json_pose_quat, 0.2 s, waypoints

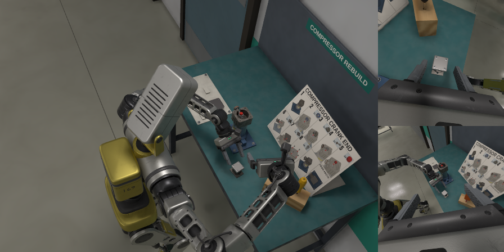R 394 -229 1253, 28 76 -59, 94 -34 0, 110. L 438 -21 887, 13 -70 -70, -98 -18 0, 66. Base. Camera -154 -715 2343, 26 52 -81, 91 -41 3
{"right": {"position": [0.394, -0.229, 1.253], "rotation": [0.259, -0.730, -0.511, -0.373], "gripper": 0.110}, "left": {"position": [0.438, -0.021, 0.887], "rotation": [0.245, 0.709, -0.591, 0.297], "gripper": 0.066}, "base": [0.000, 0.000, 0.000]}

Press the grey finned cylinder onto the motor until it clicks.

{"left": {"position": [0.439, -0.021, 0.887], "rotation": [0.244, 0.710, -0.591, 0.297]}}
